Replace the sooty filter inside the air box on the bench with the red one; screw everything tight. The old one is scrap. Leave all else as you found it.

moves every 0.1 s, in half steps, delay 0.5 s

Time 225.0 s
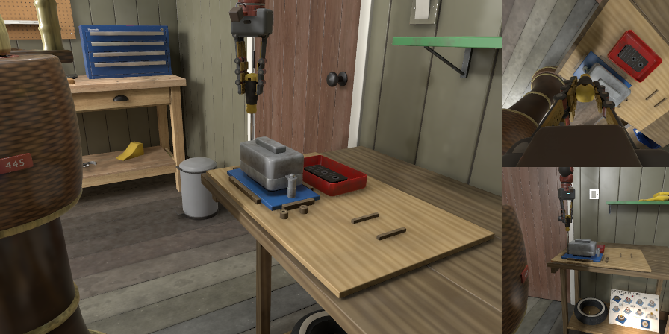C520 R499534481499600500588500452031e427392458

R494504500499618499500
R494504500499618499500
R496506498499618499500
R496504498499620499500
R496504498499620499500
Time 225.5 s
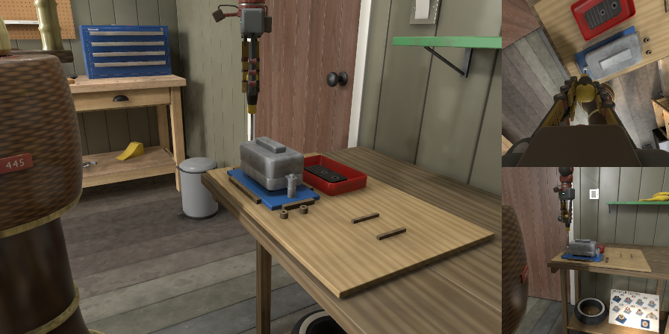C520 R500534482499600500498500400031e427392458

R496504498499618499500
R496504498499618499500
R496502498499610499500
R496494498499570499500
R496486498500518497500
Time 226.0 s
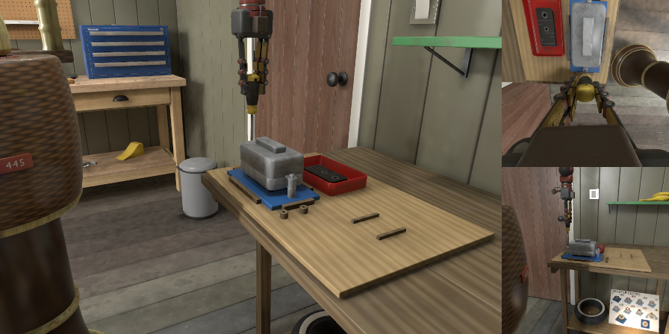C520 R500534482499600500410499456031e428392458

R496486498500456497500
R494490500499408499500
R493496501500388500500
R496498501500384500500
R497498500500382500500
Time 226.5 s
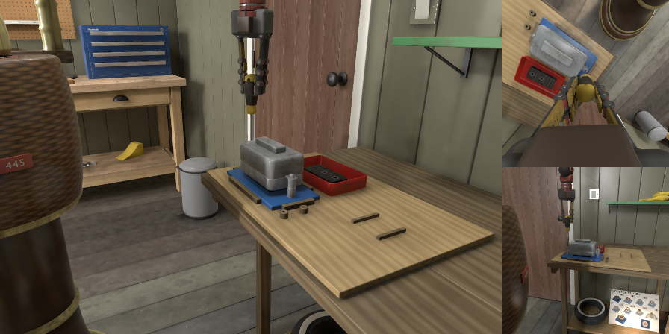C520 R500534482499600500412499547031e428392458

R497498500500382500500
R496496498500384500500
R496496498500384500500
R496494498500382500500
R497496500500382500500
